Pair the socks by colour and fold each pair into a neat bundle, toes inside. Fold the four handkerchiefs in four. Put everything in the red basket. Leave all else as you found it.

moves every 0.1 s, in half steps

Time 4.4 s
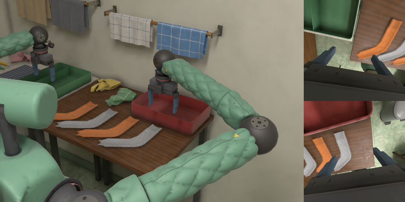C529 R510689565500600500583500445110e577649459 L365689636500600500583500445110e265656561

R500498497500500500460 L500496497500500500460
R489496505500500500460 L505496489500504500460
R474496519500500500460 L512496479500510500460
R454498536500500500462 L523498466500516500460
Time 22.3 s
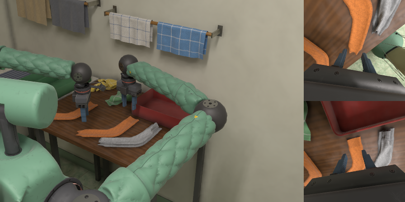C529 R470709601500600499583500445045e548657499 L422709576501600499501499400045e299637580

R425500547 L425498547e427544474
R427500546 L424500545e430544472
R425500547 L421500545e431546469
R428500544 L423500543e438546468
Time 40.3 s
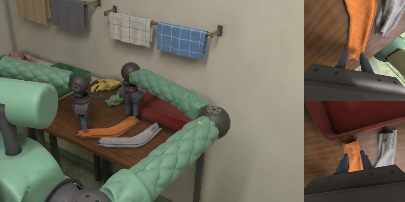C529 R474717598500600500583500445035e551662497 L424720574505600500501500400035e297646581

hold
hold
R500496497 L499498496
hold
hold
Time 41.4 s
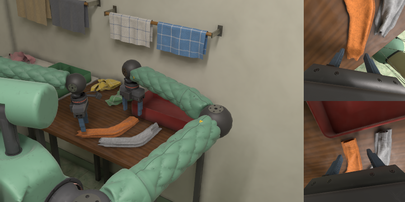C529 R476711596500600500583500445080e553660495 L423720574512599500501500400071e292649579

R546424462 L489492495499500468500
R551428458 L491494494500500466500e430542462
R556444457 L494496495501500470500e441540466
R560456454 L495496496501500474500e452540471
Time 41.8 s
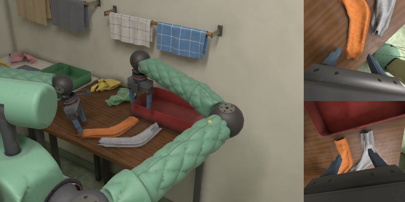C529 R485699589500600500583500445080e560654486 L421719574532595500501500400080e277657571

R565464450 L496498498501500477500
R570468447 L494500499500500480500
R573472444e543496440 L493502497500500483500
R577478442e541498438 L495506496500500483500
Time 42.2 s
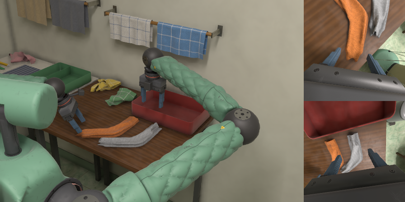C529 R501691578500600500583500445080e569652473 L420719574547588501501500400080e268664565

R578482441e540502436 L498510497500500483500
R577486442e539510437 L499514498500500483500
R570490450500500500500e533512444 L500520497501500487500
R553496461e524510458 L500528497
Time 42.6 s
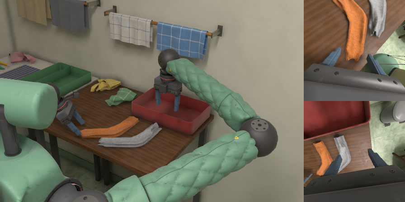C529 R516689567500600500583500445080e578652458 L419723573557582501501500400080e263669561

R537498476 L500524497
hold
L499500498
hold
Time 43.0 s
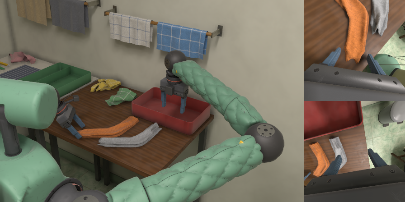C529 R521689564500600500583500445080e580652454 L419726573557582501501500400080e263670561

hold
hold
R502498496
L503498498
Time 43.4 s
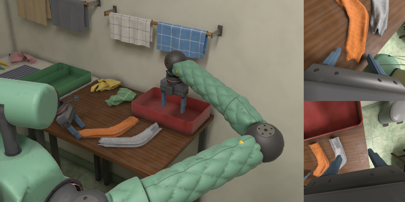C529 R521689564500600500583500445080e580652454 L419726573557582501501500400080e263670561

R502498496
L502496499
R500498497
hold
L500498497
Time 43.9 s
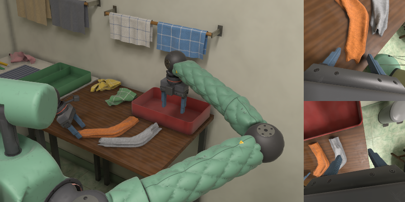C529 R521689564500600500583500445080e580652454 L420726573557582501501500400080e263670561

hold
L500500497
L500500497
L500502497
hold
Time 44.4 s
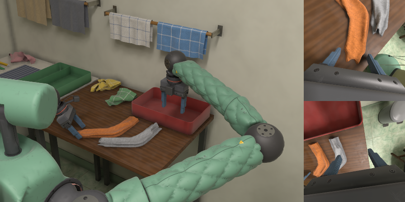C529 R521689564500600500583500445080e580652454 L420727573557582501501500400080e263670561

L500500497
L500500497
L500502497
hold
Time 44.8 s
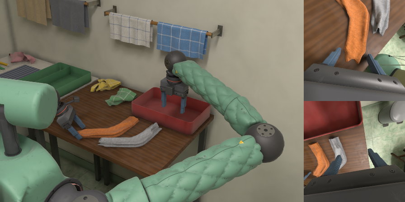C529 R521689564500600500583500445080e580652454 L420727573557582501501500400080e263670561

hold
L500500497500500500493
hold
hold
L502500499500500500493
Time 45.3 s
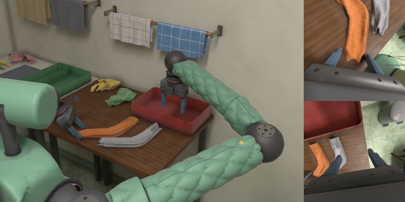C529 R521689564500600500583500445080e580652454 L420727573557582501501500400073e263670561

hold
L502500499500500500493
hold
L500500497500500500493
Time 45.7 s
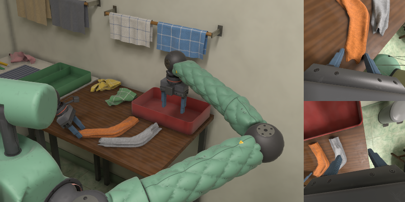C529 R521689564500600500583500445080e580652454 L420727574558582501501500400060e263670561

hold
L500500497500500500493
hold
L500500497501500502493
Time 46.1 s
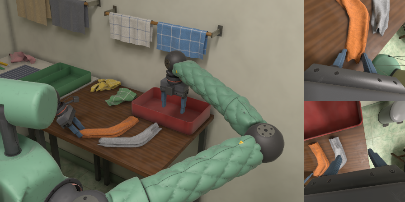C529 R521689564500600500583500445080e580652454 L420727573558582500501500400048e263670561

hold
L502500499500500500493
hold
L500500500500500500493
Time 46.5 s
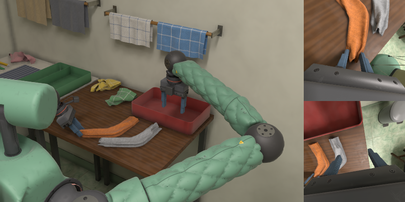C529 R521689564500600500583500445080e580652454 L420727573558582500501500400034e263670561

hold
L500500497501500502493
hold
L500500497500500500493
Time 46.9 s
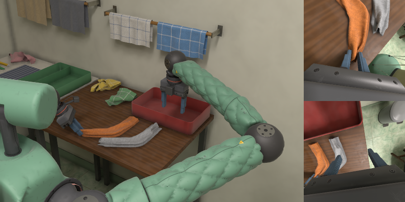C529 R521689564500600500583500445080e580652454 L420727574557582501501500400020e263670561

hold
L502500499500500500495
L502500499
L502500499501500502497
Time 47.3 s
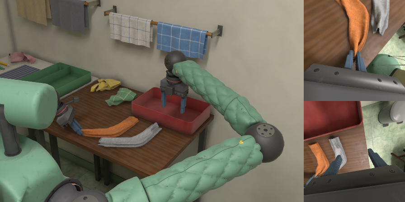C529 R521689564500600500583500445080e580652454 L420727573558582500501500400009e263670561

hold
hold
hold
L500500497500498500497
L500500497500498500504
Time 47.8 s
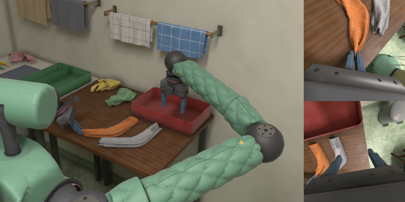C529 R521689564500600500583500445080e580652454 L420727573557582501501500400006e263670561

L500500497500500500500
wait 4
L503492498501500504500
L503484498500500510500
L508474497500498517500
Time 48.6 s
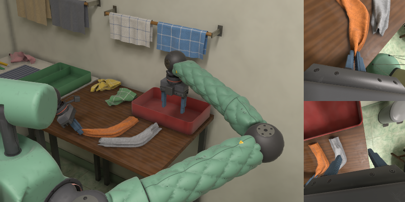C529 R521689564500600500583500445080e580652454 L420726573555584500501500400007e265669562

L509468499501498522500
L512466496500498524500
L513468498500498524500
L513470498500498527500
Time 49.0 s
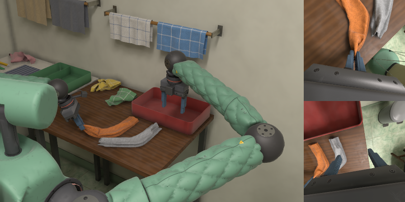C529 R521689564500600500583500445080e580652454 L422720573541591501503500400007e274661570

L513470498498496528500
L518470497498496528500
L522472496499496530500e588438543
L523476498499494530500
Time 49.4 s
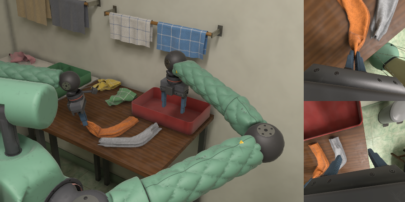C529 R521689564500600500583500445080e580652454 L426715574521598501505500400007e288651578

L522478496498494531500
L523480498498494531500
L526484498498494531500
L528488497498492531500
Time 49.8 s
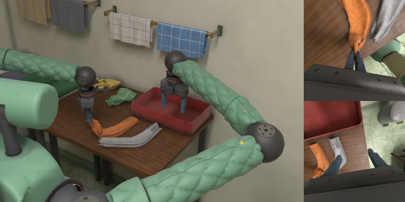C529 R521689564500600500583500445080e580652454 L430712574502600500509500400007e306640584

L529488499497492530500
L530488501497492530500e604462521
L528492502497492530500e602466518
L528494502497492530500
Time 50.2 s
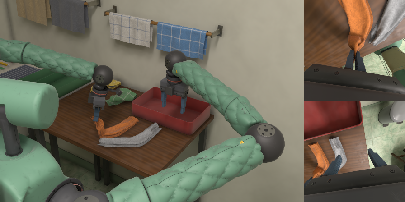C529 R521689564500600500583500445080e580652454 L436710574478597496515500401007e325631588

L528498502496492528500
L528504502496494528500
L528508504496494528500
L528510504494492526500
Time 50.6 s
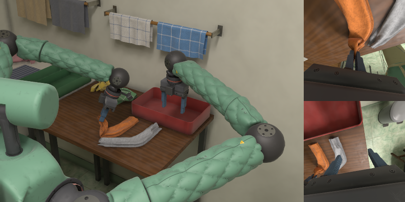C529 R521689564500600500583500445080e580652454 L442711575461592492520500402007e343628590

L525510504494492526500
L522514504496494525500
L521514505496494525500e585512505
L520516503493492525500e580514504
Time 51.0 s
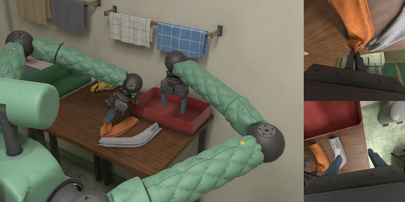C529 R521689564500600500583500445080e580652454 L447714577443581486525500403007e359629591

L518518504493492525500
L515522504494494522500
L515524504494494522500
L510520503494494519500
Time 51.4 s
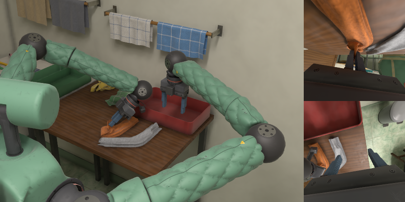C529 R521689564500600500583500445080e580652454 L451719578431569478530500405007e371632592

L507514503496496515500
hold
hold
hold
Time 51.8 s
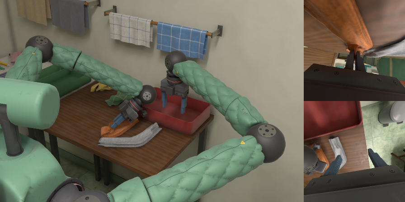C529 R521689564500600500583500445080e580652454 L452721578427564476532500405007e376634592

hold
hold
L496500501
hold
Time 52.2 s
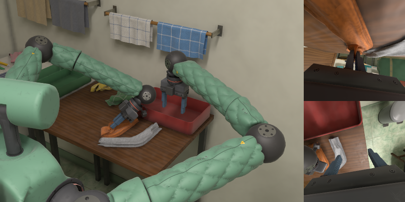C529 R521689564500600500583500445080e580652454 L452721578427564476532500405007e376634592

hold
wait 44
L499498498500500500540
L499498498500500500540
L499498498500500500540
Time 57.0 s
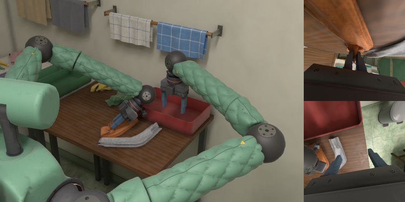C529 R521689564500600500583500445080e580652454 L452721578427564476532500405021e376634592

L499498498500500500539
hold
hold
hold
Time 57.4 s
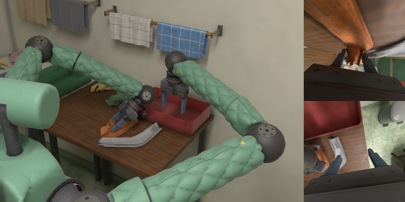C529 R521689564500600500583500445080e580652454 L452722578427564476532500405050e376634592

hold
hold
hold
hold
hold
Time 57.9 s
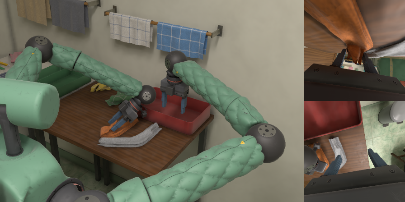C529 R521689564500600500583500445080e580652454 L452722578427564476532500405050e376634592

L512480503502500496500
L523460508503500490500e513488493
L526444508505502484500e497478492
L515440507508502477500e481476494
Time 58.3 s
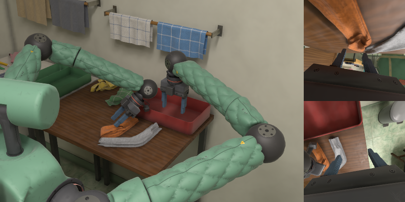C529 R521689564500600500583500445080e580652454 L456715580431569478531500405050e375630591

L494442509507506473500e452478498
L474448509508508470500e427482498
L455454513508508467500e406488499
L445460513508508467500
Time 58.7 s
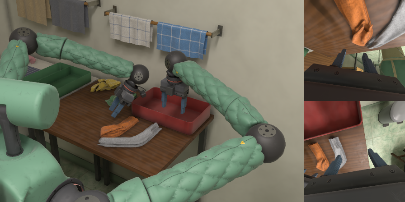C529 R521689564500600500583500445080e580652454 L452705582447583485527500404050e358625590

L437464516508510470500
L435472515508510470500
L435480515506508471500e387522490
L432486515504508472500e389526486
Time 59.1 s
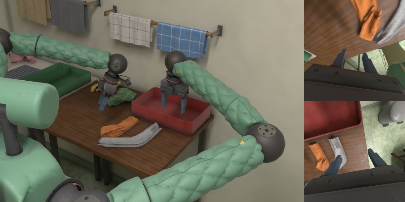C529 R521689564500600500583500445080e580652454 L439699586466594493520500402050e332626587

L431490513502510476500e395532485
L429490514504510478500
L425492515504510478500
L417492515502510479500
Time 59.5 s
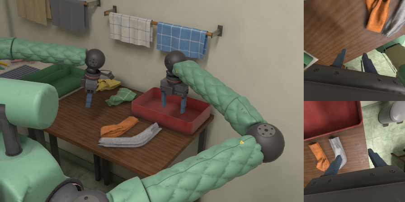C529 R521689564500600500583500445080e580652454 L424698589482598497513499401050e307634582

L411492517502510479500e383558461
L411492517504510478500e386562454
L406492516502510476500e381570445
L406494516502510479500e392574442
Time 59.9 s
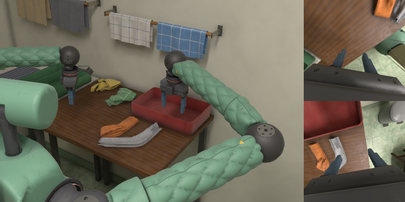C529 R521689564500600500583500445080e580652454 L405697593499600499505500400050e281647572

L417496515502508482500e413568447
L441498511501506487500e443550462
L469496505501502494500e474522482
L490496500
